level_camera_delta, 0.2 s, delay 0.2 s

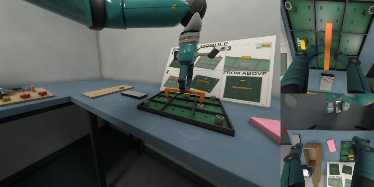R 232 -144 -9, 0 100 0, -84 0 54, 126, tips 0 -75 146, 12 74 147, -12 74 147. L 160 77 338, 3 100 2, -55 3 -83, 11, tips 0 14 144, 12 -13 146, -12 -13 146. Base. Head 33 16. Camera 941, 0 27 96, 100 0 0

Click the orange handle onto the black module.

R500500500 L500506500500500500489t500485493i500513495m500512495 B500500500 E499500
